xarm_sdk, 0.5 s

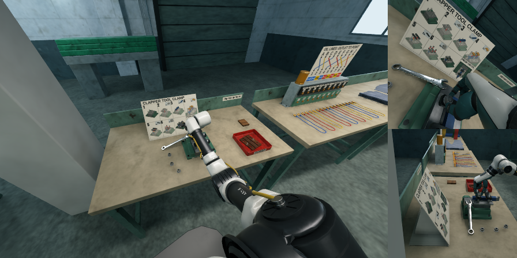R 590 -381 992, 1 2 -100, 95 -31 0, 6, tips 15 31 124, 16 60 125, 7 45 64, -10 41 57, -21 41 52. Base. Camera 64 -50 1568, 64 -41 -65, -53 -85 0
arm.set_servo_cartesian([590.1, -380.8, 992.0, 179.7, -1.1, 72.1])
arm.set_gripper_position(54)
arm.move_thumb(14.6, 31.2, 124.1)
arm.move_index(15.5, 60.0, 125.1)
arm.move_middle(6.9, 44.5, 64.3)
arm.move_ring(-9.6, 41.0, 57.0)
arm.move_little(-21.5, 40.6, 52.0)
base.move(0.0, 0.0, 0.0)

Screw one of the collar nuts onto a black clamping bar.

arm.set_servo_cartesian([588.7, -379.4, 991.1, 179.9, -12.7, 7.5])
arm.set_gripper_position(0)
arm.move_thumb(17.4, 45.9, 119.5)
arm.move_index(18.6, 45.9, 120.1)
arm.move_middle(6.9, 45.5, 62.5)
arm.move_ring(-10.3, 43.6, 55.3)
arm.move_little(-21.3, 41.1, 51.4)
base.move(0.0, 0.2, 0.0)
